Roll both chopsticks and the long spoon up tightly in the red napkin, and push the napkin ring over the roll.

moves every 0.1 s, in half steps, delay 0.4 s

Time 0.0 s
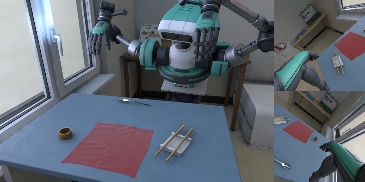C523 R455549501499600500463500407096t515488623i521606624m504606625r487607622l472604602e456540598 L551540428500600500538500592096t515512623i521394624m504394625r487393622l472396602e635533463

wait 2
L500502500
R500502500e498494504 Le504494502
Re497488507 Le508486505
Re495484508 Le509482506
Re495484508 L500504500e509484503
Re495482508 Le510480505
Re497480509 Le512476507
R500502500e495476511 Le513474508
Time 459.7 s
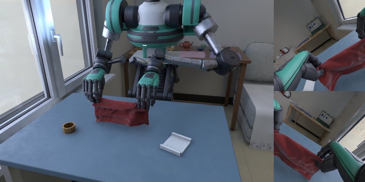C523 R453591443498595468472469409003t515536624i521554624m504554626r488548621l473550609e444584558 L499590429483595474529530591000t515463624i521449625m504448626r487453622l472451609e598564478

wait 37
R491498471496500501500 L491500471496500501500
R483500442494500502500 L482500441494500502500e480492482
R480502429494500502500 L477500427494500502500e474490478
R480502430494500502500 L478502431493500503500e474494482
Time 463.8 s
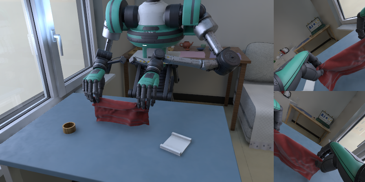C523 R453591443498595468472469409003t515536624i521554624m504554626r488548621l473550609e444584558 L499590429483595474529530591000t515463624i521449625m504448626r487453622l472451609e598564478

R483502442493500503500 L483504442493500503500
R487508460493500503500 L486508458493500503500
R497518486493500503500 L494516485493500503500
R504526511492502501500 L502526510493500503500
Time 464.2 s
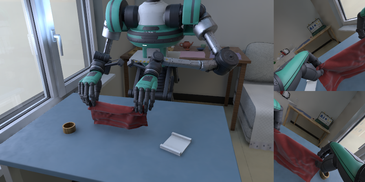C523 R450591431497594465472466410003t515536624i521554624m504554626r488548621l473550609e444583548 L495590417482594470529534590000t515463624i521449625m504448626r487453622l472451609e593562474

R509524529 L511524528
R512514538500500500500 L512514538500500500500
R514508544e495502538 L514510542
R514508544504500499500 L514510544504500499500
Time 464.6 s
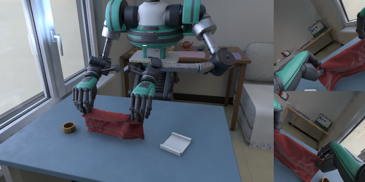C523 R448594424495592461473461412003t515536624i521554624m504554626r488548621l473550609e445583547 L493593410480592466528539588000t515463624i521449625m504448626r487453622l472451609e592564475

R514512542506500498500 L514510544506500498500
R513514540507500497500 L512512543508500499500e516500509
R512518538514500497500 L512518538514500497500
R512520536519500495500 L511522534519500493500
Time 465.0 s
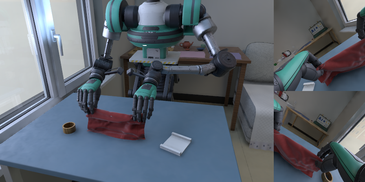C523 R450597433495592460473460412003t515536624i521554624m504554626r488548621l473550609e445584556 L495597418480592465528539588000t515463624i521449625m504448626r487453622l472451609e596566479

R510524533521500494500 L510524533519500493500
R507524529519500493500 L509522529518500496500
R505514519511500496500 L505514519511500496500
hold
